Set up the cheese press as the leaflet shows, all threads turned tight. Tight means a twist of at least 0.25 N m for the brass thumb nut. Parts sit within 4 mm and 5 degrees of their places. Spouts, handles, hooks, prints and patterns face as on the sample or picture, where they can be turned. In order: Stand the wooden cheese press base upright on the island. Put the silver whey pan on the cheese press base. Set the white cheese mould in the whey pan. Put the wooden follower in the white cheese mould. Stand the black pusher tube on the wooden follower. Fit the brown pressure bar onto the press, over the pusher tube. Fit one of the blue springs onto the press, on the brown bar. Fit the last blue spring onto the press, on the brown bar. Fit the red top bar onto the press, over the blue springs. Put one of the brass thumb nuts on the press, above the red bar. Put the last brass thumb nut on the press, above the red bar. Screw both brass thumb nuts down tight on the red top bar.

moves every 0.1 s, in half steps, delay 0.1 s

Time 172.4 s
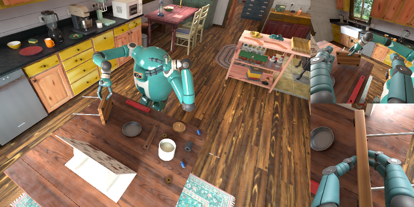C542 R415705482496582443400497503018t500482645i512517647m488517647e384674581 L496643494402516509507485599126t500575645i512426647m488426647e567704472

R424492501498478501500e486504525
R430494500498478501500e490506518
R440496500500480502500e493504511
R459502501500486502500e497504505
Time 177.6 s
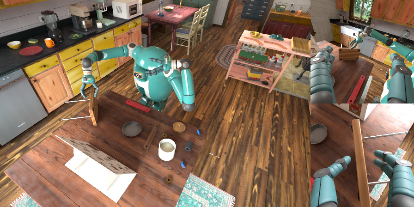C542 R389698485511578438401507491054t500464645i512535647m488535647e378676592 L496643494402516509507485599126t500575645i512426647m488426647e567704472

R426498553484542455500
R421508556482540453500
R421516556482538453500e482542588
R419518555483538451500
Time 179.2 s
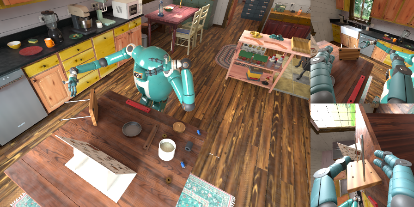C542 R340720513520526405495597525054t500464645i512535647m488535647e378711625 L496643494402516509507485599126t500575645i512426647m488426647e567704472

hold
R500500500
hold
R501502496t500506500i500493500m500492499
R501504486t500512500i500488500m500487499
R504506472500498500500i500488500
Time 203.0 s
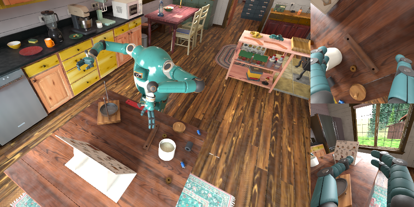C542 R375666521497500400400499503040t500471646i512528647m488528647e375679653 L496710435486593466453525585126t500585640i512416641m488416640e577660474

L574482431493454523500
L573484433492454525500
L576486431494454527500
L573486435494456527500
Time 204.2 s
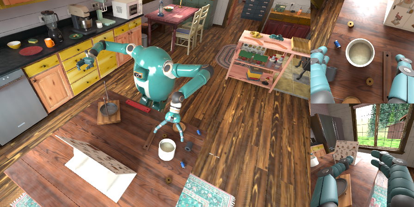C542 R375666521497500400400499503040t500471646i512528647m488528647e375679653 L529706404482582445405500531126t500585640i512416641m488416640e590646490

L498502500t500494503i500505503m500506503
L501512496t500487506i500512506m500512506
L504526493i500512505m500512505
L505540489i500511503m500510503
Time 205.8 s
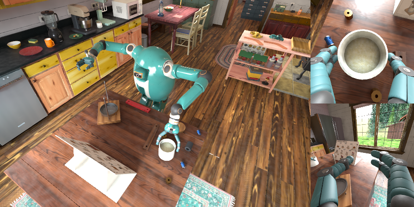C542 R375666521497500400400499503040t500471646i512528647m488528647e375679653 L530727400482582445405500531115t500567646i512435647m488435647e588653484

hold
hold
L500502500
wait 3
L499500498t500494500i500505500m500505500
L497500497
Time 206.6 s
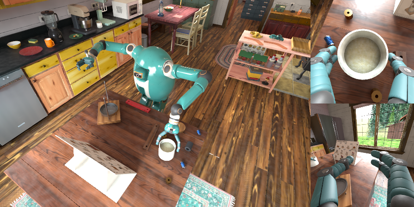C542 R375666521497500400400499503040t500471646i512528647m488528647e375679653 L530727400482582445405500531117t500568646i512433647m488434647e588653484

Li500505500m500505500
Lt500498500i500505500m500505500
Lt500499500i500505500m500505500
Lt500498500i500505500m500505500
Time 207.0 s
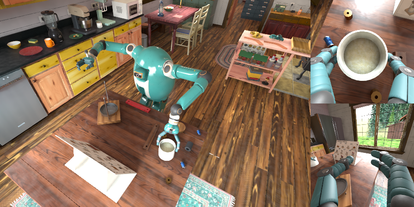C542 R375666521497500400400499503040t500471646i512528647m488528647e375679653 L529727400482582445405500531104t500561646i512440647m488441647e587654484

Lt500497500i500505500m500505500
Lt500497500i500505500m500505500
Li500501500m500501500
L500498500t500487501i500511501m500511501
L498486500t500472500i500522500m500522500
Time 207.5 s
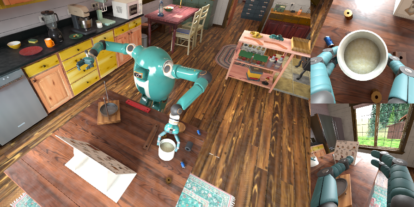C542 R375666521497500400400499503040t500471646i512528647m488528647e375679653 L529727400482582445405500531098t500560646i512444646m488444646e587654484

L495468503t500460497i500532499m500532499
L482448516500506498500t500461496m500530498
L467438535502514499500t500459494i500533497m500532497
L447450553502520499500
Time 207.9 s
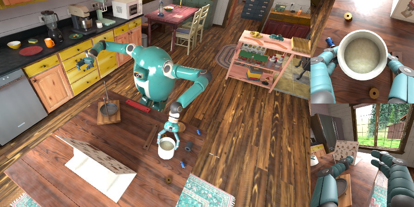C542 R375666520497500400400499503040t500471646i512528647m488528647e375679653 L528722401482582446405500532094t500557646i512446647m488446647e588652485

L434468565503522497500t500459495
L426484569505524497500
L426488571504524499500
L428490572502522499500
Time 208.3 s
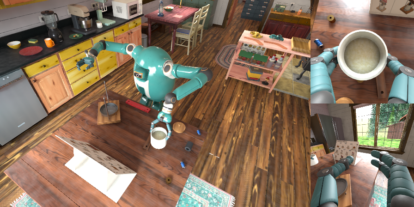C542 R375666521497500400400499503040t500471646i512528647m488528647e375679653 L512714416474584453413501549094t500557646i512446647m488446647e588650486

L428490570502522499500
L426490569502524500500
L424490569502524500500
L426490569502522500500e472524469
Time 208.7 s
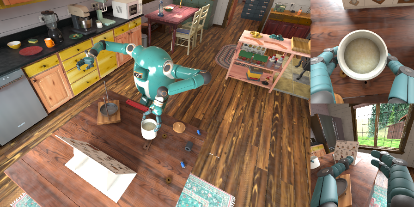C542 R375666521497500400400499503040t500471646i512528647m488528647e375679653 L496712432467585459423501564094t500557646i512446647m488446647e584655481

L426490571502522500500e466522468
L426490571502524500500
L426492569502524500500
L424490569500524502500
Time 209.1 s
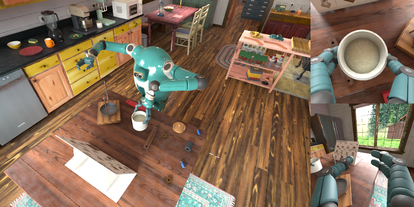C542 R375666521497500400400499503040t500471646i512528647m488528647e375679653 L479710447461586466435500576094t500557646i512446647m488446647e575661473

L427488567500522502500
L426490571501522502500
L426490569500522502500
L426490569499524504500e424520474
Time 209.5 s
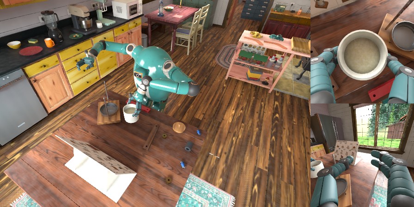C542 R375666521497500400400499503040t500471646i512528647m488528647e375679653 L465709461455585473447499585094t500557646i512446647m488446647e565667467

L426490569499524504500e423516478
L426490569499522504500e416516482
L429490568499522504500e414514488
L432490564499522506500e419512494
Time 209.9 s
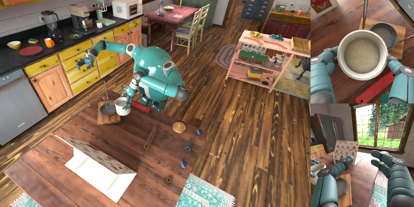C542 R375666521497500400400499503040t500471646i512528647m488528647e375679653 L448707476449584480462499593094t500557646i512446647m488446647e547671462

L440494556499518504500e429510498
L456492541497514503500e446504502
L473492527497510503500
L489498514
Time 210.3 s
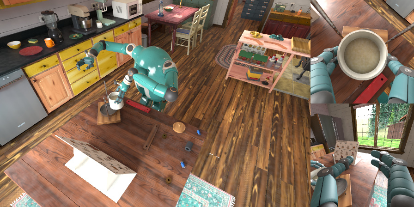C542 R374666521497500400400499503040t500471646i512528647m488528647e375679653 L435705488445582486476500597094t500557646i512446647m488446647e532673461

hold
hold
hold
L489500495
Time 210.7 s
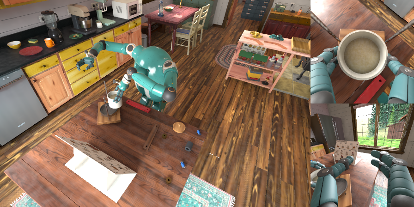C542 R375666521497500400400499503040t500471646i512528647m488528647e375679653 L433705490444582487477500597094t500557646i512446647m488446647e530674462

L471502491
L452504487502500499500
L442506484
L448514486
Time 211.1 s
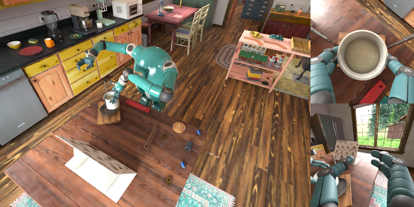C542 R375666521497500400400499503040t500471646i512528647m488528647e375679653 L426707488445582488477499597094t500557646i512446647m488446647e525675462

L463522491500500500500
L481528495
L496532499
L502532500
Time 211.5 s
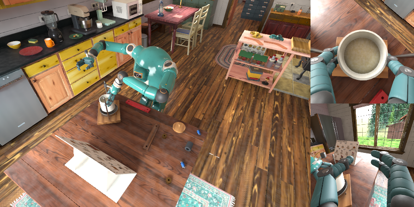C542 R375666521497500400400499503040t500471646i512528647m488528647e375679653 L418712486445583488477499597094t500557646i512446647m488446647e518678463

L502526500
L500514500
hold
hold
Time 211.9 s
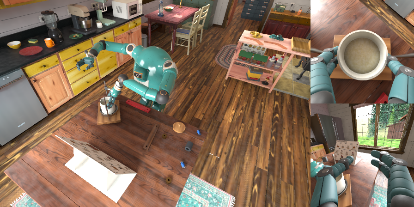C542 R375666521497500400400499503040t500471646i512528647m488528647e375679653 L419718486445583488477499597094t500557646i512446647m488446647e518681463

hold
L502500500
L502504500
L502508500
L500508500
L500508500
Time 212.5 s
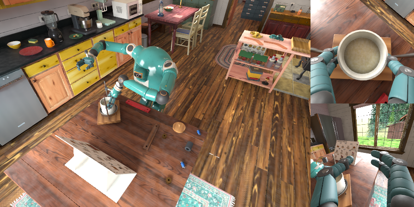C542 R375666521497500400400499503040t500471646i512528647m488528647e375679653 L419719486445582488477499597094t500557646i512446647m488446647e519682463

L500510500
L500498500500500500500
L500496500
hold
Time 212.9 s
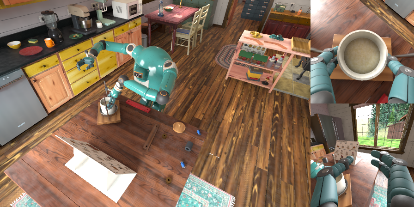C542 R375666521497500400400499503040t500471646i512528647m488528647e375679653 L419719486445582488477500597094t500557646i512446647m488446647e519682463

hold
hold
hold
L500498500t500465497i500528498m500527498
L500498500500500498500t500485501i500512501m500511501
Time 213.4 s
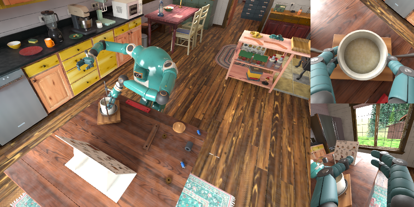C542 R375666521497500400400499503040t500471646i512528647m488528647e375679653 L419719486445582488477500597094t500557646i512446647m488446647e519682463

Lt500501500i500499500m500499500
L500498500500500500500t500502500i500498500m500498500
Lt500503500i500497500m500497500
Lt500503500i500497500m500497500
Lt500509499i500490500m500490500
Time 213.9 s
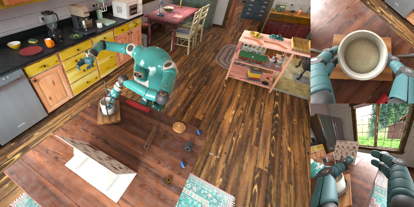C542 R375666521497500400400499503040t500471646i512528647m488528647e375679653 L418718486445583488477500597100t500561645i512443647m488443647e518682463

L502500500t500508500i500492500
Lt500505500
hold
Lt500499500
hold
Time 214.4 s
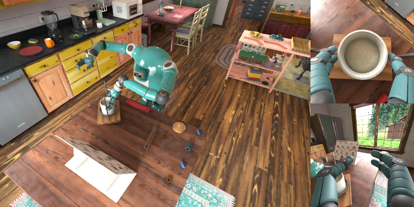C542 R375666521497500400400499503040t500471646i512528647m488528647e375679653 L419718486445583488477500597116t500568645i512435647m488434647e519682463

Li500499500
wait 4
L506490501
L514480503
L523464505
L531454509
